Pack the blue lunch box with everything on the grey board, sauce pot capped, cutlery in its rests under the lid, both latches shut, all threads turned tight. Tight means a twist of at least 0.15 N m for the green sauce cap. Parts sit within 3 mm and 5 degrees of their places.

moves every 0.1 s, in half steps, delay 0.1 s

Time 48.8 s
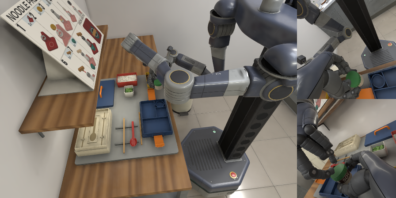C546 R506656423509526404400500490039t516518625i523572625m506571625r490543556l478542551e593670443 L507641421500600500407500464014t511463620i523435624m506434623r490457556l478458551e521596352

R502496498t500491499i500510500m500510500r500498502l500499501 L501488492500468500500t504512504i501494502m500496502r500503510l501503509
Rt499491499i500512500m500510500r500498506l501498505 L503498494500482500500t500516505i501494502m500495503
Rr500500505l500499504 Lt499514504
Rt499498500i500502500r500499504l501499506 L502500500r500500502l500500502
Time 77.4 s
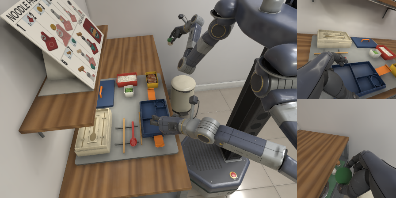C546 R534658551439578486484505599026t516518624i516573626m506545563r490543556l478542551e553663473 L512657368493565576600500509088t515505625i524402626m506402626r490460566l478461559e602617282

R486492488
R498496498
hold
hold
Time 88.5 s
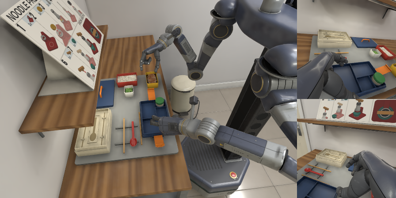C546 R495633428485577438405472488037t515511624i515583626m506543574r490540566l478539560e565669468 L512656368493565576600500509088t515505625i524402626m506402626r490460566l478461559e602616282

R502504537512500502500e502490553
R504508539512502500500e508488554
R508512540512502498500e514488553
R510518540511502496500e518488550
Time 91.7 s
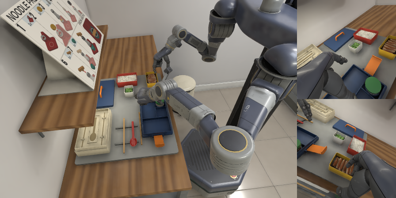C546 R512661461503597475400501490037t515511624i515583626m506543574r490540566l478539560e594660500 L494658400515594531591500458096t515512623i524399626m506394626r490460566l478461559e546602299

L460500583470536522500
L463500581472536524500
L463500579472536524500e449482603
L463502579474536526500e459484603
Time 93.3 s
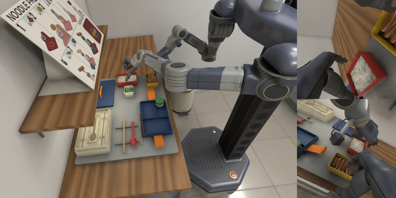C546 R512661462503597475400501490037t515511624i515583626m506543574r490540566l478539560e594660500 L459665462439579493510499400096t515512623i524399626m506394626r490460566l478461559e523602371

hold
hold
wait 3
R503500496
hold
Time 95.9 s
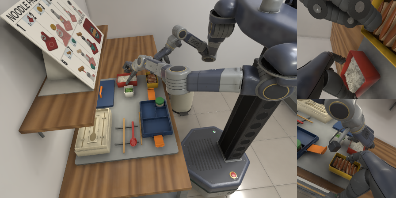C546 R512661461503597475400501490096t515488623i524606624m506606626r490540566l478539560e594660500 L459672462438579494510500400096t515512623i523398625m506394626r490460566l478461559e524607372

Li501496499
Lt500497501i501498499m500501499
Lt500488501i501500500m500509499
Lt500488501m500511500
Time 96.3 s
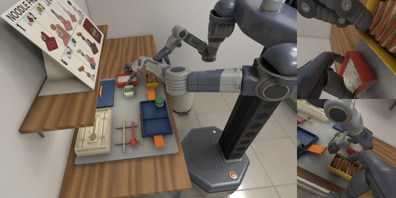C546 R512661461503597475400501490096t515488623i524606624m506606626r490540566l478539560e594660500 L459673462439579494510500400096t515512623i524394624m506395626r490460566l478461559e524608372

Lt500497501i500507502m500502501
Lt500493502i499512502m500502501r500499498l501500499
Lt500484503i499514503m500505501r500500497l501500497
Lt501477502m500509500
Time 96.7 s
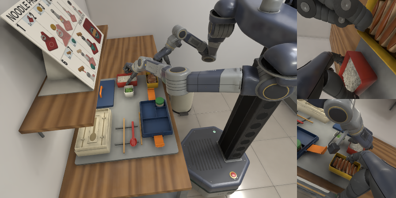C546 R512661461503597475400501490096t515488623i524606624m506606626r490540566l478539560e594660500 L459673462439579494510500400090t515505625i524399626m506401626r490460566l479461559e524608372

Lt501478502i500508501r500500497
Li500509501r500500497l500500498
Lt500482501i500510501l501500498
Lt501481501m499508500r500500497l501499498
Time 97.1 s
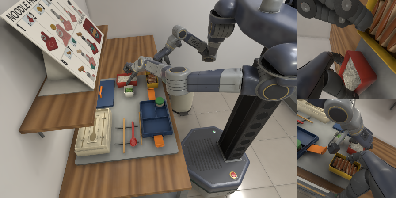C546 R512661461503597475400501490096t515488623i524606624m506606626r490540566l478539560e594660500 L459673462438579494510500400084t515501626i524401625m507402626r490460562l479461556e524608372

Rt500504502i500498501m500498500 Ll500499498
Rt500506502i500499500m500499500 L503480496
Rt500512503i500496501m500496500r500500499l501501499 L503458496r500499497l500500498
Rt500501501r500499500l501500500 L504458499
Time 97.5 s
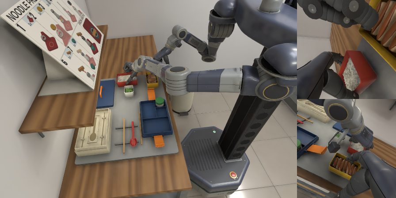C546 R512661461503597475400501490096t515492624i524604625m506605625r490540566l478539560e594660500 L459671462439579494510500400083t516500625i524402625m506402626r490460559l479460553e524607372

Rt500505501i500495501m500497500r500500499l500500499 L505478497t499483501l500499498e499516494
Rt500495499i500499500r500500501l500500501 Le503544492
Lt499482501r500499499e507550495
Le508544499
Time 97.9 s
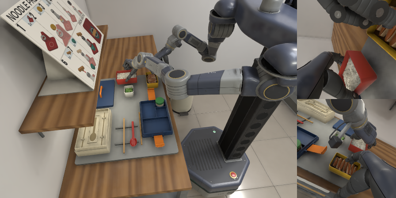C546 R512661461503597475400501490091t515495625i524600625m506602625r490540566l479539559e594660500 L459667461439579494510500400084t515501625i524402625m506402626r490459557l478459551e524609369

Le512546500
Lr499499499e513546506
Le515542508
Le517540511
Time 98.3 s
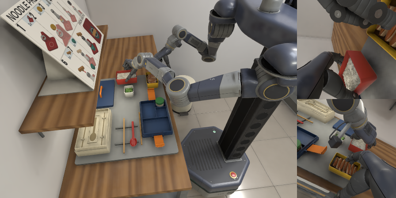C546 R512661461503597475400501490095t515492624i524601625m506602625r490540566l479539560e594660500 L459667461439579494510500400084t515501625i524402625m506402626r490458556l478459551e526619369

Le518540513
Le518536515
Le520534517
Le521532520
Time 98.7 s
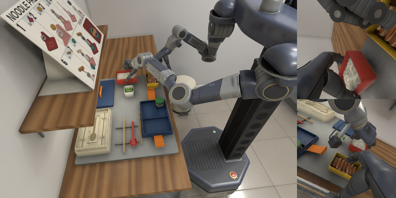C546 R512661461503597475400501490095t515492624i524601625m506602625r490540566l479539560e594660500 L459667461439579494510500400084t515501625i524402625m506402626r489458556l478459551e530628371

Le523530522
Rt500504500i500497500m500496500 L505490495e520526515
Rt500505501i500496501m500498500r500500499l500500499 L514462474e508520487
Rt500503500i500498500m500497500 L526440450
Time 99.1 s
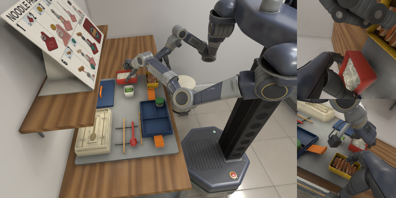C546 R512661461503597475400501490092t515493624i524599625m506600625r490540566l479539560e594660500 L460666461439579494509500400084t515501625i524402625m506402626r489458556l478459551e535635375

Rt500505502i500497501m500498500 L538450425
Rt500512502i499494501m500494500r500500497l500500498 L544474412
Rt500499500i500499500m500499500r500500501l500500501 L547488408
Rt500504500i500497500m500496500r500500499l500500499 L549492409
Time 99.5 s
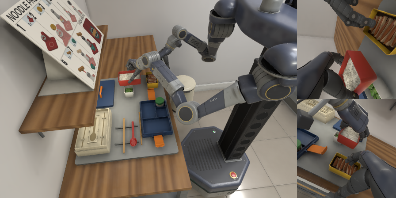C546 R512661461503597475400501490078t515503627i523595626m506596625r490540564l478539558e594660500 L468657444438578494510501400084t515501625i524402625m506402626r489458556l478459551e537642362

Rt500492498i500504499m500503500r500500502l500500501 L549494409498498500500
L549494409
L549494409
L547494406500500498500
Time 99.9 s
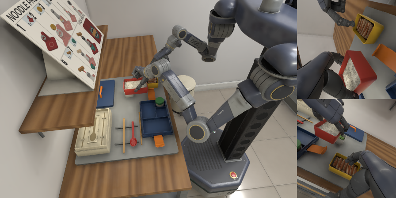C546 R512661461503597475400501490086t515497625i523597626m506598625r490540566l478539559e594660500 L478656424438578493511500401084t515501625i524402625m506402626r489458556l478459551e546652349

L549494407
L549494409
L549496411
L549496409
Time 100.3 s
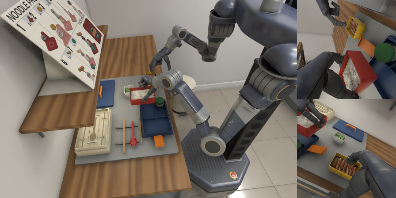C546 R512661461503597475400501490088t515496625i523598625m506598625r490540566l478539559e594660500 L488655404438578494511500401084t515501625i524402625m506402626r489458556l478459551e559660339

L549494409
L549494411e559518483
L548500413498498498500
L543508420
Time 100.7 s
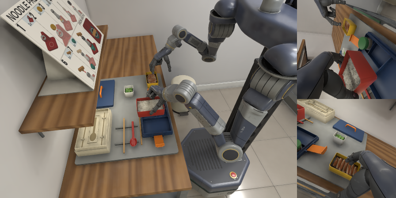C546 R512661461503597475400501490088t515496625i523598625m506598625r490540566l478539559e594660500 L497654384438578493511500401084t515501625i524402625m506402626r489458556l478459551e574666335

L531518444t498482501i500507501r500499500
L519524471
L510516489
hold
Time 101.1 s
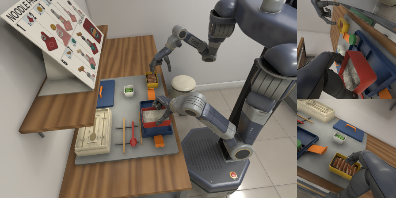C546 R512661461503597475400501490088t515496625i523598625m506598625r490540566l478539559e594660500 L503658373439579493512500401084t514500625i524402625m507402626r490457556l478459551e585670339

hold
Lt500483502m499509501
hold
hold
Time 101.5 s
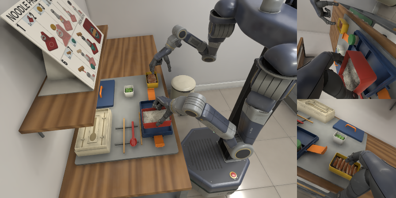C546 R512661461503597475400501490088t515496625i523598625m506598625r490540566l478539559e594660500 L503658373439579492512499401084t514501625i524402625m506402626r490457556l478459551e586670339

hold
hold
L502516500502500502500t501483501m499510500
L502536500
L502540500502500502500
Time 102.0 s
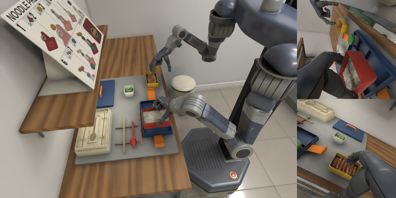C546 R512661461503597475400501490088t515496625i523598625m506598625r490540566l478539559e594660500 L503660373438578493512500401084t514501626i524402625m506402626r490457556l478459551e588670340

L502534500
L502528498
L502522498
L502518500
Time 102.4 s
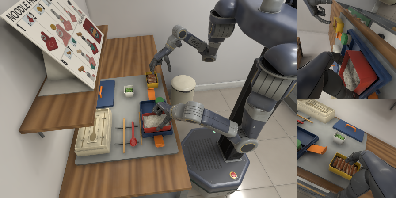C546 R512661461503597475400501490088t515496625i523598625m506598625r490540566l478539559e594660500 L503668373438578493512501401084t515500626i524402625m506402626r490457556l478459551e595672348

L504516501
L504510499
L502502498
hold
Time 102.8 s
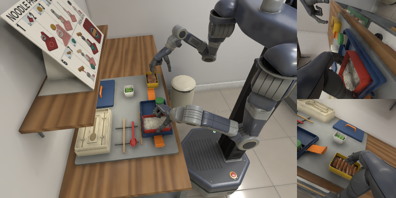C546 R512661461503597475400501490088t515496625i523598625m506598625r490540566l478539559e594660500 L503672373438578493512501401084t514500625i524402625m506402626r490457556l478459551e598672351

hold
R486504498 Lt501492501i500504501m500505500
R468510495 Lt501500500i500500501m500500501
R452514494500500502500 L500498498t500501500i500498500m500498500
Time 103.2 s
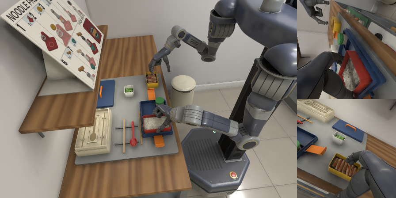C546 R510662461503597475400501490088t515495625i523598625m506598625r490540566l478539559e593660500 L503672373438578493512501401085t514501625i524401625m506402626r490457556l478459551e598672350

R444516495 L500492498500498500500t500502500i500498500m500497500
R452514494 L500474498500494498500t500503500i500498500m500496500
R466510497500500502500e476492512 L498458500501488492500t500506499i500496500m500495500r500501502l500501501
R484504497e491494509 L494460499505476483500t501507498i500495499r500500504l500501504
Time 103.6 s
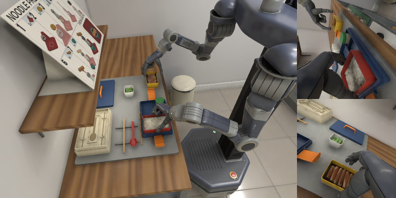C546 R499666460503597475400500490088t515495625i523598625m506598625r490540566l478539559e584659502 L503668373439579491515501401092t514505625i524397625m507398626r490457556l478459551e596672348

Re498498502 L490472496508464475500m500497499r500501504l500501503
L486484496511460471500t501504499i500499500r501503504l501501506
L486492496513460472500r500503504l501501504
R502498500 L487494494514458474500r500502504l501501504
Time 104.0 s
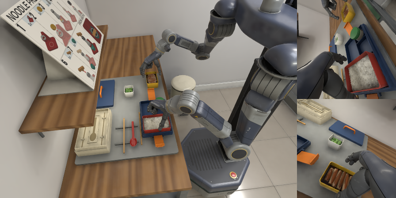C546 R498666460502597474400500490088t515495625i523598625m506598625r490540566l478539559e583658503 L500663372459590483540501409096t515511623i524393624m507394626r490460561l478460556e583669338

L487496494514458474500r500500502
L487496492518460477500r500500502
L489496492520460479500l500500501
L489496492522458479500r500500502
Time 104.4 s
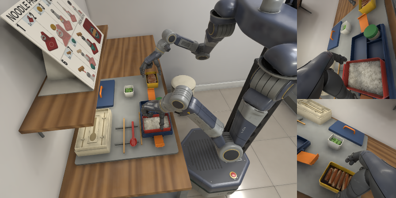C546 R498666460502597474400500490088t515495625i523598625m506598625r490540566l478539559e583658503 L498663371482597485567501426096t515512623i524395625m507394625r490461565l479461559e573666335

L487496492523458481500r500499501
L489496490525460482500
L490496488525460484500
L490496488526460488500
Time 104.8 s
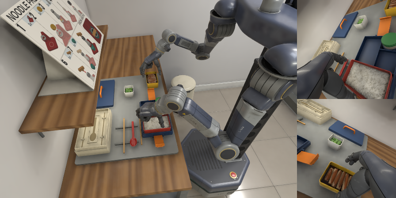C546 R498666460502597474400500490088t515495625i523598625m506598625r490540566l478539559e583658503 L496662369500600501587501451096t515512623i524395625m507394625r490460566l478461560e569665336

L492498489528460490500
L492498489528460490500
L492498489528458492500
L493498491529458497500
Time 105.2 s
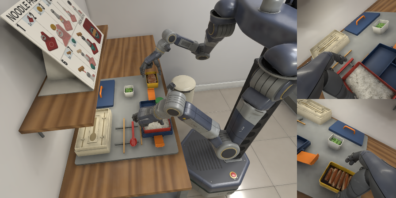C546 R498666460502597474400500490088t515495625i523598625m506598625r490540566l478539559e583658503 L494662368504597523598500480096t515512623i524395625m507394625r490460566l478461560e571666338

L495498491529462498500
L497498491524470500500
L497498493516478501500
L499498496508486501500
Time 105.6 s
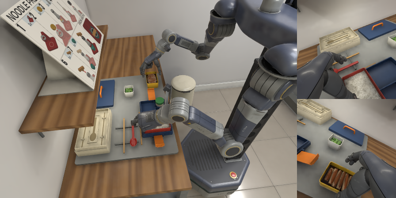C546 R498666460502597474400500490088t515495625i523598625m506598625r490540566l478539559e583658503 L492661367497591542600500506096t515512623i524395625m507394625r490460566l478461560e576668341

hold
L502500500
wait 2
Li499499500m499506500
Li496499500m498526495
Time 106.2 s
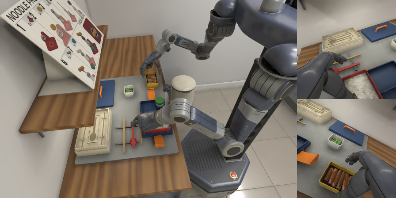C546 R498666460502597474400500490088t515495625i523598625m506598625r490540566l478539559e583658503 L491661367495590543599500510096t515512623i524395625m507394625r490460566l478461560e577669342

Li493500499m499556473
Li493500500m500554455
Li495499499m504533459
Lm503508476
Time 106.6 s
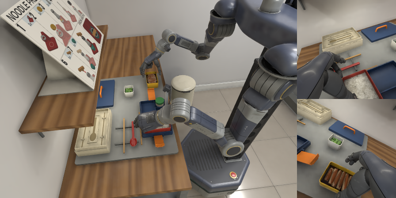C546 R498666460502597474400500490088t515495625i523598625m506598625r490540566l478539559e583658503 L491661367495590543599500510073t515512623i517396624m506453592r490460566l478461560e577669342

Lm500503492
Lm500501495
hold
hold
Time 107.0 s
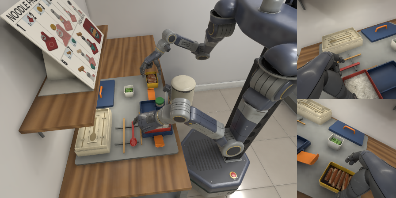C546 R498666460502597474400500490088t515495625i523598625m506598625r490540566l478539559e583658503 L491661367495590543599501510072t515512623i515394623m506457576r490460566l478461560e577669342

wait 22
R502514498
R502530498t500503500i500498500m500497500
R502532498t500504501m500498500r500500499
R500528500t500502500m500498500r499500500
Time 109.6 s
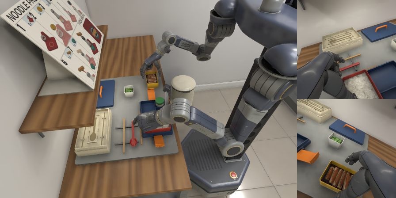C546 R498669460502597474400500490087t515496625i523597625m506598625r490540566l478539559e585659501 L491661367495590543599500510072t515512623i515394623m506457575r490460566l478461560e577669342

R502516500t500503500i500498500m500498500
Rt500510501i500495501m500495500r500500498l501500498
Rt500499500i500499500m500499500r501500500l501500500
Rt500505500i500496500m500496500r500500498l501500499
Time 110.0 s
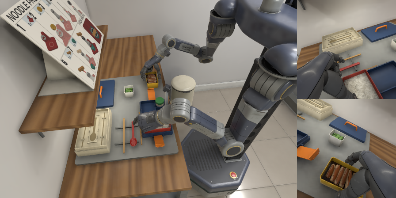C546 R498673460502597474400500490078t515501625i523594626m506594625r490540566l478539559e588661499 L491661367495590543599501510072t515512623i515394623m506457575r490460566l478461560e577669342

Rt500501499i500495500m500494500r500500501l500500501
Rt500506499i500490500m500489500l500500501
Rt500507499i500491500m500495500
Rt500498500i500503500m501500500
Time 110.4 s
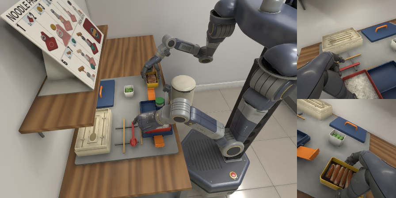C546 R498673460502597474400500490068t515505625i523588626m506588625r490540565l479539559e587661499 L491661367495590543599501510072t515512623i515394623m506457575r490460566l478461560e577669342

Rt500505500i500502499m500498499
Rt501512500i500498500m500494499r500500497l500500498
Rt501518500i500492500m500491499l501500497
Rt501516499m500491499r500500497
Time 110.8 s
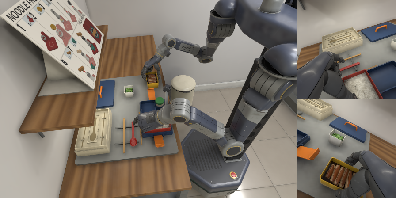C546 R498673460502597474400500490066t515506625i523588625m506587625r490540565l479539559e588661499 L492661367495590543599501510072t515512623i515394623m506457575r490460566l478461560e577669342

Rt500517499i500491500m500489499r500500497l501501497
Rr500500497
Rl500500498
Rr500500497l500500498
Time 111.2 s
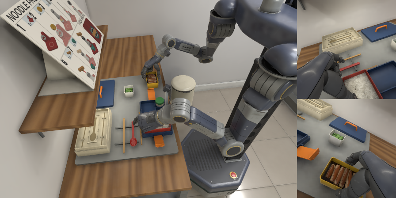C546 R498673460502597474400500490064t515507625i524586626m507586625r490540561l479540555e588661499 L491661367495590543599501510072t515512623i515394623m506457575r490460566l478461560e577669342

hold
hold
Rr500501498l500501498
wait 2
Rt501517499r499501499l500501499
Lt500499500i500504501
R500480498 Lt500498500i500506502
R501454494i499493500r500502499 Lt500492502i500513503m500500498r500500499l500500499
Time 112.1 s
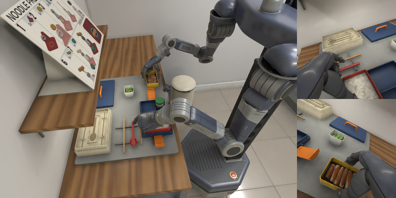C546 R498673460502597474400500490064t515507625i524586626m507586625r490541557l478542551e588661499 L491661367495590543599501510071t515512623i515395624m506457575r490460566l478461560e577669342

R500434474498500500500 Lt500493501i500505501m500500499r500500501l501500500
R497428445e419464536 Lt500491502i500507501m500500499r500500499l500500499
R493442416 Lt500499500i500497499r500500501l501500500
R492466397 Lt500495500i500503500m500500501
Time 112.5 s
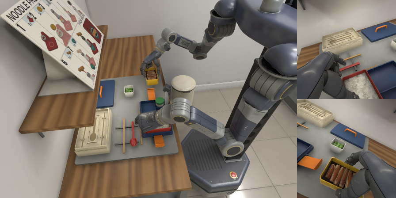C546 R497661454503596474400500490064t515507625i524586626m507586625r490543556l478542551e576656505 L492661367495590543599501510058t515504625i515405626m506457574r490460566l479461559e577669342

R491484391500500500500 Lt500492499i500502499
R491488391e406480469 Lt500490500i500505500
R493490390e407476459 Li500506500
R493490390e409476447 Lt500496500i500507500m500500499r500500499
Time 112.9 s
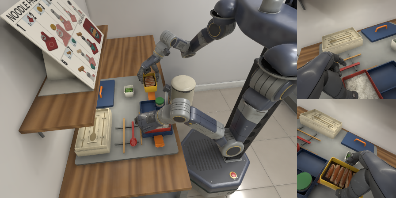C546 R495656431503597474400500490064t515507625i523586626m507586625r490543556l478542551e555651501 L491661367495590543599501510048t515496625i515408625m506457574r490460566l479461559e577669342

R493492390e417476438 Lt500497500i500504500m499500500r499500500
R493496394e426478431 Lt500496500i500509500m499500500r499500500
R495508416e454488444 Lt499500500i500502500m500500501r500500501
R499522445e483502465 Lt500495500i500506500m501500499r500500499
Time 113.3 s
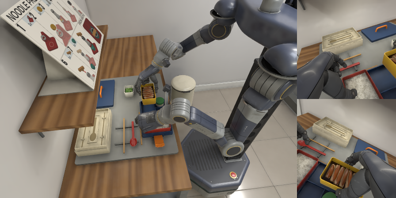C546 R492655407503597474400500490064t515507625i523586626m507586625r490543556l478542551e536646488 L491661367495590543599501510041t515491625i515415626m506457574r490460566l479461559e577669342

R500520474e499506484 Lt500497500m501500500r501500500
Re501504496 Li500504500
R502500502 Lt500497500i500504500
Lt500497500
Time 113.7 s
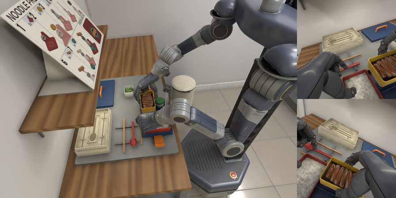C546 R492659399503597474400500490064t515507625i523586626m507586626r490543556l478542551e534646483 L492661366495590543599501510034t515488625i515420626m507457574r490460566l479461559e577669342

Lt500497500r499500500
Lt500497499i500504499
Lt501490498i501511498m500500498r500499498l500500498
Lt500499500i499500500m499500500r500499500l500500501
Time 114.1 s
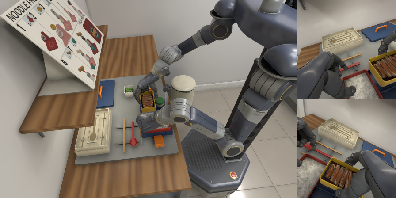C546 R492659399503596474400500490064t515507625i523586626m507586626r490543556l478542551e534646483 L491661366495590543599501510028t515484624i515425625m507457574r490460566l479461559e577669342

R502496502 Ll500500501
Lt499504501m500500501r500500501
Li500497500
R502498500 Li500499500
R502504500
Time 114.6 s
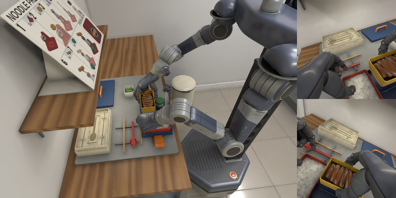C546 R492659399503596474400500490064t515507625i523586626m507586626r490543556l478542551e534646483 L491661366495590543599501510028t515483624i515424625m506457574r490459566l479461560e577669342

R504520499502500502500
R504534501504500503500
R502536500
R502532500
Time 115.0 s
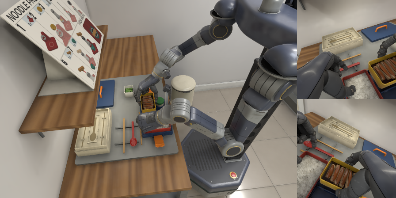C546 R492663399502597475400499490064t515507625i523586626m507586626r490543556l478542551e536648483 L491661366495590543599500510028t515483625i515423625m506457574r490459566l479461560e577669342

R502526500
R504520501e509504506
R502516500
R502514500
